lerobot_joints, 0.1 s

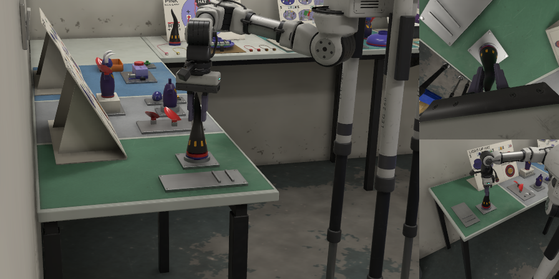R joints 44 99 -85 118 -81 91 8, 653 109 930, 1 -2 -100, 92 -40 2, 23. Torso joints 608. Base. Camera 988 1872 1455, -19 -93 -31, -98 20 1
{"j1.pos": 44.4, "j2.pos": 99.2, "j3.pos": -85.3, "j4.pos": 118.0, "j5.pos": -80.6, "j6.pos": 90.7, "j7.pos": 7.6, "grip.pos": 21, "t1.pos": 607.7, "forward.pos": 0.0, "left.pos": 0.0, "turn_left.pos": 0.0}

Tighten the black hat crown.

{"j1.pos": 44.2, "j2.pos": 101.1, "j3.pos": -86.6, "j4.pos": 117.6, "j5.pos": -79.0, "j6.pos": 89.1, "j7.pos": 33.6, "grip.pos": 0, "t1.pos": 607.6, "forward.pos": 0.0, "left.pos": 0.0, "turn_left.pos": 0.0}
